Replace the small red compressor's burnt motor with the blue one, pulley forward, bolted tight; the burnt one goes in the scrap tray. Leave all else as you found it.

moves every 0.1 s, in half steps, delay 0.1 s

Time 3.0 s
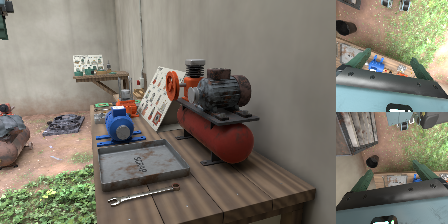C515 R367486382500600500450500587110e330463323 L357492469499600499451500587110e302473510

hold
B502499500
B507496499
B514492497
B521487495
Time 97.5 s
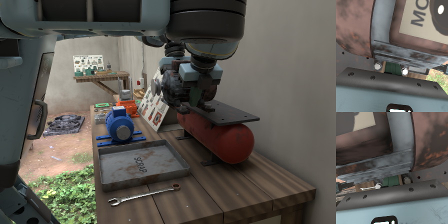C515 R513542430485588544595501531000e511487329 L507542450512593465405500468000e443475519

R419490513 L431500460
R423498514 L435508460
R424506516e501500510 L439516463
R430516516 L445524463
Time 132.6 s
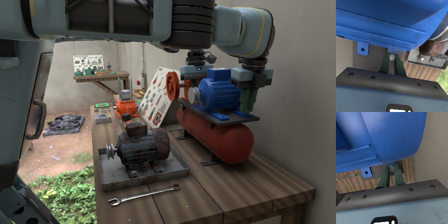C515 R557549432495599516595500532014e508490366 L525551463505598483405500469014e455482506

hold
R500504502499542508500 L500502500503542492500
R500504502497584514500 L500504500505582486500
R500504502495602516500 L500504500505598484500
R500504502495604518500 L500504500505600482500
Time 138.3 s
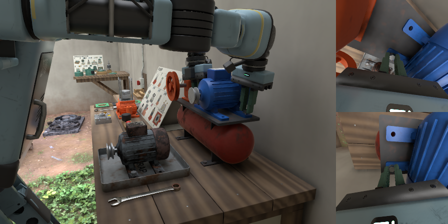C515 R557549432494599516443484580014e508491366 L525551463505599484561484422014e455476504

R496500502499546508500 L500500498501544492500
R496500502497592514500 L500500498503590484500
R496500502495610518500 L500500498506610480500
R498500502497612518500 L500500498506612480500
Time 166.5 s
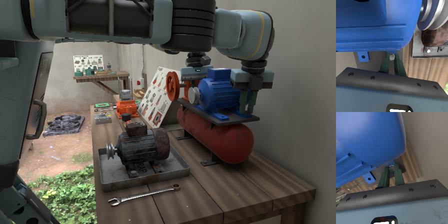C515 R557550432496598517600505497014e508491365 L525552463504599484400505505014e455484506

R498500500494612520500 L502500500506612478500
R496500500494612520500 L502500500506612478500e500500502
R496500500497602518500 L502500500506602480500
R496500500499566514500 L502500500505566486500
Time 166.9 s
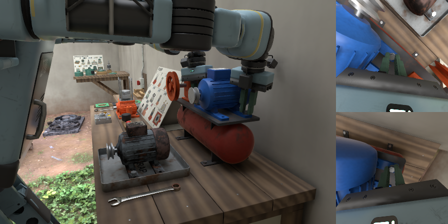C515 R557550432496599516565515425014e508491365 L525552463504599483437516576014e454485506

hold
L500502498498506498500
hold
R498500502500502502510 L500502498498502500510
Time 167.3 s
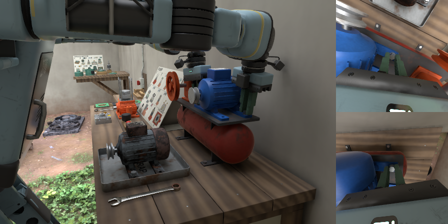C515 R557550432495599516549517414015e508491365 L525552463505599484453516587015e454485506

hold
hold
hold
R500500500500498500500 L500498500500498500500
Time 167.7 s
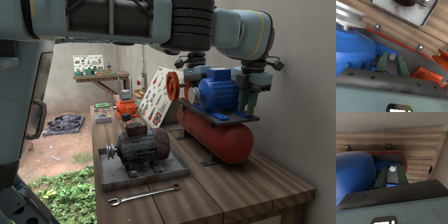C515 R556550432494599516548517414025e508491366 L525552463505599484453517587025e454486506

R500498500502484496500 L500498500500484502500
R500494500502464494500 L500498500498468504500
R502488498505434490500 L500496500495446508500
R500484502507408487500 L500494500495426512500
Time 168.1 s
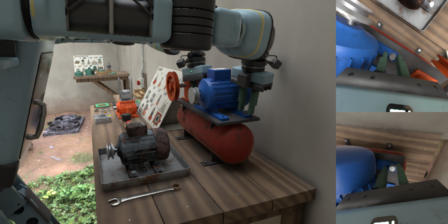C515 R557549432494598517564516425025e508491365 L525552463506598483439516577025e454485507

R498478498507396483500 L498490500495416516500
R494472496507392483500 L496484498495412516500
R483464489507398485500 L490474499495412514500
R469460481505408486500 L482466502495416514500e489468515
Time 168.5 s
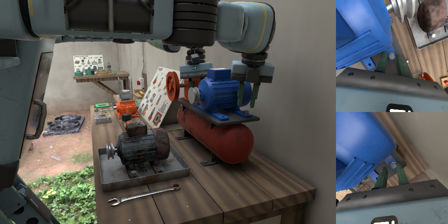C515 R556544431494598518599507493025e509489363 L525549462505598484404509525025e454484507

R448468474503440490500e512478427 L470464501495432512500
R428480468500468494500 L460464497497444510500
R411488462500486498500 L444474495497460508500
R401492460500496500500 L432480492498474504500
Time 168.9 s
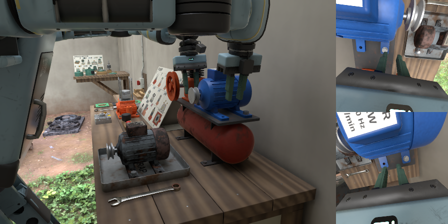C515 R543538425495598518595499532025e511485348 L518542462505599484403502478025e450477511

R395494459 L423490490498486502500
R393498459498504502500 L417502489500494502500
R398512467 L419520489
R405530480 L425538490
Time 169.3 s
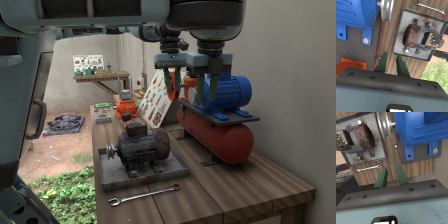C515 R521537416495598517595499532025e511484331 L501540460506599484405500468025e442474520

R410550493 L431554488
R414566501e500526502 L435562489e480520518
R415576505 L439564489e485522515
R417576507500500500500 L443564489e487528513
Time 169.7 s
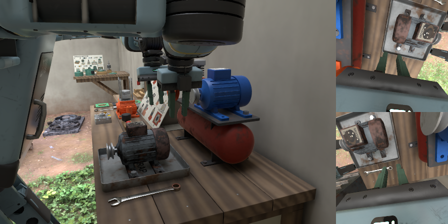C515 R501548414495598517595500531025e510488327 L486552458506599484405500469025e437477525

R421574503 L454568492e493534507
R428572498500500500504 L468570493500500500504e500536500
R434572493 L483570493e506538495
R441568489500500500503 L495568494500500500506e509538491
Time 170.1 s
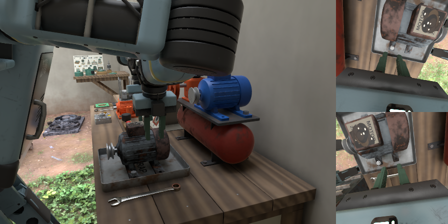C515 R485564414495598517595500531029e510497331 L477567456506598484405500469029e435484527

R443568487 L500568496e511538489
R447562490 L504560496
R457552490 L504548496
R472532494 L502532498
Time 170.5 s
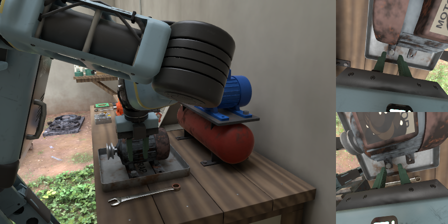C515 R473579412494598516595500531032e508507333 L477581455505599484405500469032e437493524

R486516497 L502516500
L500506500
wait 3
L500500500
hold
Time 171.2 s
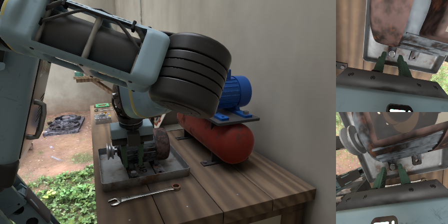C515 R470582411494598517595500531032e507511334 L477584455505599484405500469032e438495524

R502500500
hold
hold
R500506498500502500500 L500506500500488500500
R500512496500506500500 L498512500500476500500
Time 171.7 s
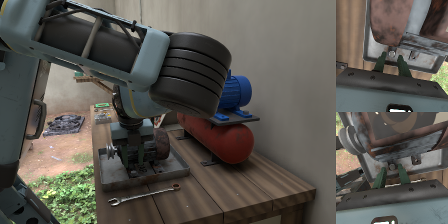C515 R471582411495598517595500531032e507511334 L477584455506599484405500468032e438495524

R500518494500510500500 L498518500500464500500
R500522494500510500500 L498522502500458500500
R500522496500506500500 L498520502498470500500
R502516498500504498500 L498516500500488500500
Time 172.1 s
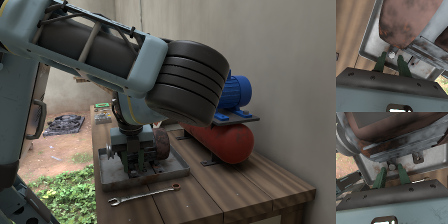C515 R471586410495598517597500525032e506513333 L477588455509599486417500444032e437499524

R502510498 L500512500
R500508500500500500468 L500508500500500500468
L500504500
hold
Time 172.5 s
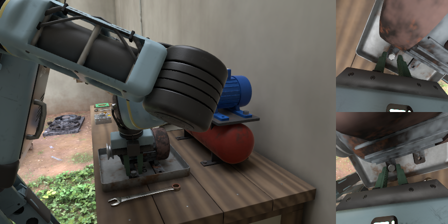C515 R471588410496598517597500524016e505515332 L477590455510599486419500442022e437502523

hold
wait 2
R500496500 L500496500e504492500
R500490500 L500490500e504488500
R502480500 L500480500
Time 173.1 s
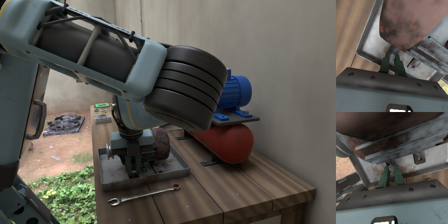C515 R471588410496598517597500524014e505515333 L477590455510599486419500442014e437501523

R508470501 L500468500500504500500
R518460505500498500500 L498450502500512500500
R529448508500496500500e514458499 L498432504500520500500
R543436512500494500500e516446497 L500414504500528500500
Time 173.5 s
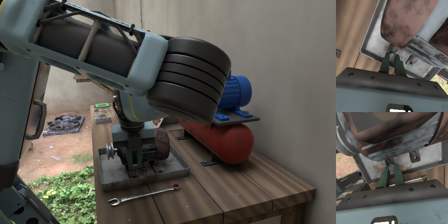C515 R473582410496598517597500524014e506512332 L476583455510598485416500445014e436497525

R551430514500494502500 L502406504500532502500
R559426515500494502500 L517404507500528500500
R561428511500494500500 L533410509500520500500e502446498
R564428507 L551414510500512500500e511450489
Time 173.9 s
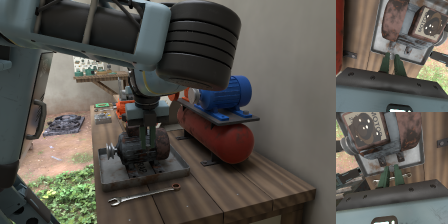C515 R483567413495598517596500529014e509500331 L478563456507598484407500464014e434485527

R566428503500496500500 L565420511
R570430500 L573424512
R570432498 L575430512
R570434498 L581444515
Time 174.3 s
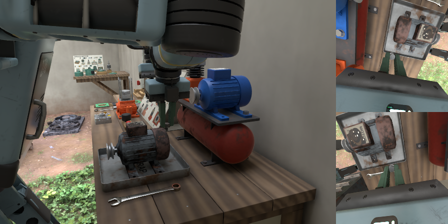C515 R498551414495598517595500532014e510491328 L491546459505598483405500469014e437476525

R570440500 L589462517
R574448504 L597478520
R575460510 L600494522e548502448
R579474521 L606500523
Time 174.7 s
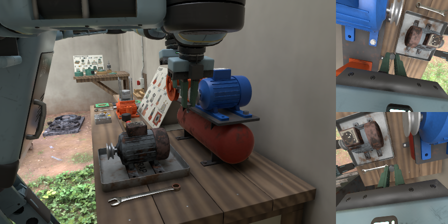C515 R513538414495598517595500532014e510484328 L510536462505598483405499469014e445474517

R578486529 L604502523
R568500528500498500500 L593506522
R560506525 L583506521502500498500
R548512522 L571510516
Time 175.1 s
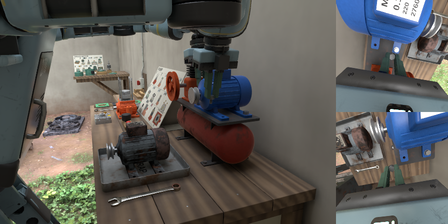C515 R529535420494598517595500533014e511483336 L531537467505598482405499469014e456477503

R537518517 L555518511
R523520510 L535520509
R510516505 L516518505
R502508502 L504512502
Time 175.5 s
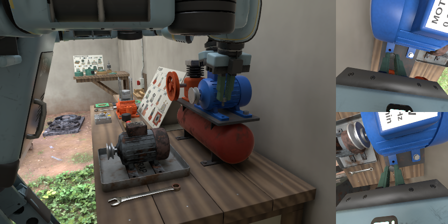C515 R537538423494598517594500533014e511485343 L543540469505598483405499469014e464481487

hold
hold
hold
hold
hold
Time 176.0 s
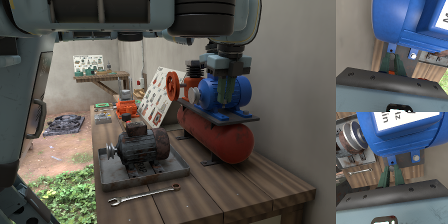C515 R538539424494598517595500533014e511486343 L544542470505598483405500469014e464482486

R500502500 L500502500
R500506500 L502506498
R500510502 L502510496
R500512504 L502512498
R500510504 L502510500
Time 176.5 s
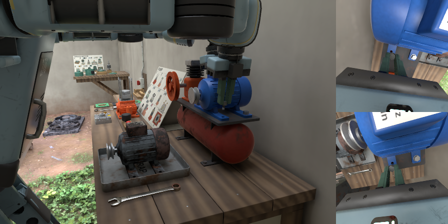C515 R538541424494598517595500533014e511486343 L544543469505598483405500469014e464483486

R500510502 L502510498
R498510502 L500508496
R498510502498500500500 L500510496
R500510504 L502510498
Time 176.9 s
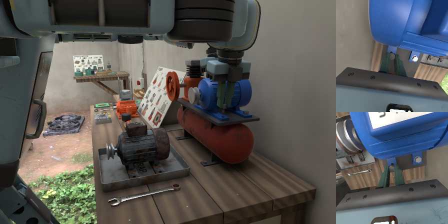C515 R538543425494598517595500533014e511487344 L544545469505598483405500469014e465484485

R500510502 L502510500
R500510502 L500510500
R500510500 L500510500
R500510500 L500510500
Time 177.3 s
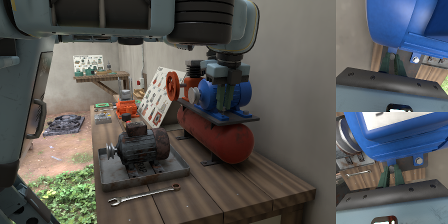C515 R538545425494599516595500533014e511488345 L544548469505598483405500469014e465486484

R500510500 L500508500
R500510500 L500508500
R500512500 L500510500
R500512498 L500512500
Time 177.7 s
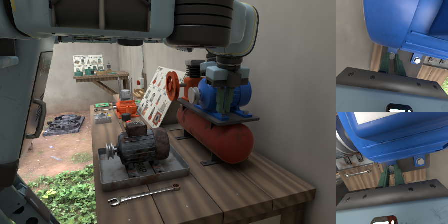C515 R538547425494599516595500533014e511489345 L544549469505598483405500469014e465487484

R500510498 L500510500
R498506500
hold
L500504500
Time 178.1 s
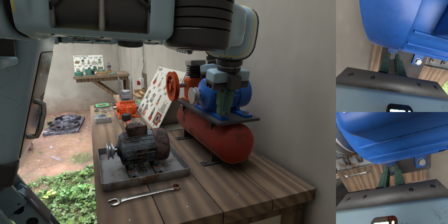C515 R538549425495599516595500532014e511490345 L544551469505598483405500469014e465488483

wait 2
R500504500498542506500e502494498 L500504500502538494500
R500504500495584514500 L500504500505574488500
R500504498495600516500 L500504500505590484500
R500504498495602518500 L502500498505592484500
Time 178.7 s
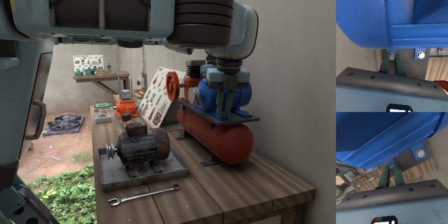C515 R538549425495599516600504503014e511489345 L544551469505598483400505495014e465488484

R500504498495602518500 L500500498505590484500
R500504498495602518500 L500500498505590484500
R500504498495604518500 L502500498505592484500
R500504498495604516500e500494500 L502500498505590484500
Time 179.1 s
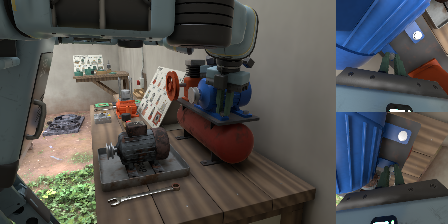C515 R538549425495599516567515428014e512489345 L544551469505599484426514565014e465489484

R500504498495602516500 L502500498505590482500
R500504498497602518500 L502500498503584484511
R500504498497604518500 L502502498501554490500
R500504498497598516511
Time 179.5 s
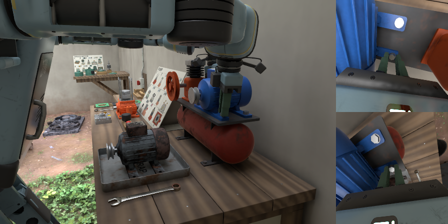C515 R538549425495599516497516401014e512488345 L544551469505599484480517596025e465489484

R500504498497560510500
R500504498500522504500 L500498500
L500498500500500500500
L500500500500492502500
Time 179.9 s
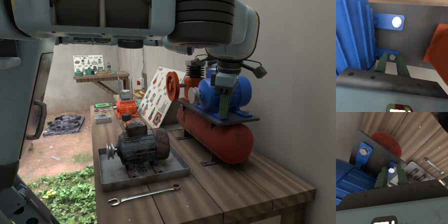C515 R538550425495598517461513409025e512489344 L544551469506598483483517597025e465489485

L500500500497454508500
R500500500500492500500 L500500500495414514500
R500500502500454494500 L500498500493394517500
R500500502503412486500 L500500500493390517500
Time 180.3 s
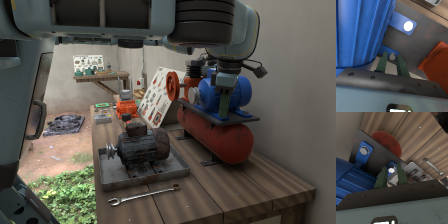C515 R538549425494598516467514407025e512489344 L544551469505598484443517581025e465489485

R500500500505394482500 L500500500493390517500
R500500500507390485500 L500500500493390517500
R500500500505390484500e500496500 L500500500492390519500
R500500500505388482500 L500500500492388519500
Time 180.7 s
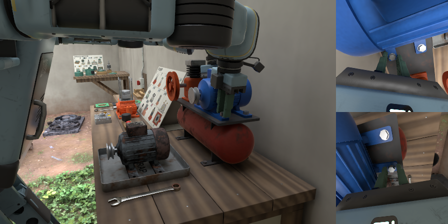C515 R538549425494598516544517412025e511490344 L544551469506598483401508511025e465488485

R500500500505388482500 L500500500493390517500e500490498
R498500500505390484500 L500498500493390517500
R498500500505390484500 L500498500493390517500
R500504500505390484500 L500502500492390519500
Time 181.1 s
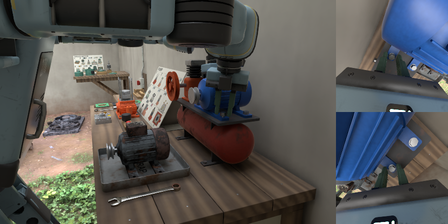C515 R538549425494599516596510474025e511489345 L544551469506598483424493435025e465487484

R502500500505390482500 L500500502494390520500
R500500500505388482500 L500500500495388518500
R500500500505388484500 L500500500493390517500
R500500500505388484500 L500500500493390517500
